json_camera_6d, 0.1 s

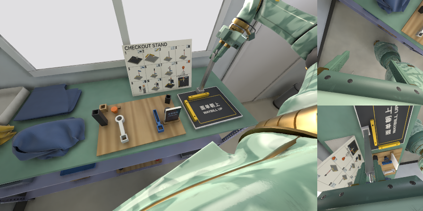R 272 -235 520, -39 64 66, 26 77 -59, 20. L -410 190 85, 0 61 79, 86 -40 31, 110. Base. Head -30 52. Camera 529, 0 -61 -79
{"right": {"position": [0.272, -0.235, 0.520], "rotation": [0.881, 0.056, 0.471, 0.264, 0.766, -0.586], "gripper": 0.020}, "left": {"position": [-0.410, 0.190, 0.085], "rotation": [-0.507, -0.684, 0.525, 0.862, -0.402, 0.309], "gripper": 0.110}, "base": [0.000, 0.000, 0.000], "head": [-0.530, 0.916]}

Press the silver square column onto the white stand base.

{"right": {"position": [0.272, -0.235, 0.520], "rotation": [0.882, 0.054, 0.469, 0.264, 0.766, -0.586], "gripper": 0.001}, "left": {"position": [-0.410, 0.190, 0.085], "rotation": [-0.507, -0.684, 0.525, 0.862, -0.402, 0.309], "gripper": 0.110}, "base": [0.000, 0.000, 0.000], "head": [-0.530, 0.916]}
